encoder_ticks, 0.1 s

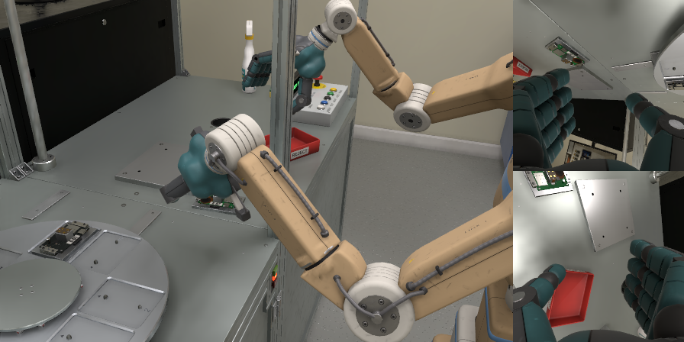R joints 46 34 103 37 -103 36, 681 -284 225, 61 10 -79, 78 -27 57, 95, tips 0 -65 181, 43 56 183, 14 56 183, -14 56 183, -43 56 183. L joints 43 18 93 44 -86 -97, 707 112 161, 54 -53 -66, 56 81 -19, 83, tips 0 57 181, 43 -52 183, 14 -52 183, -14 -52 183, -43 -52 183. Torso joints 438. Camera 295 903 665, 30 -83 -47, -94 -34 1
2572,2432,3220,2463,871,2458,95,0,-65,181,43,56,183,14,56,183,-14,56,183,-43,56,183,2534,2252,3111,2554,1072,950,83,0,57,181,43,-52,183,14,-52,183,-14,-52,183,-43,-52,183,438

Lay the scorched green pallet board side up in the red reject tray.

2591,2335,3189,2333,872,2256,75,0,-54,181,43,44,183,14,44,183,-14,44,183,-43,44,183,2476,2319,3228,2530,1060,1085,83,0,56,181,43,-52,183,14,-52,183,-14,-52,183,-43,-52,183,438
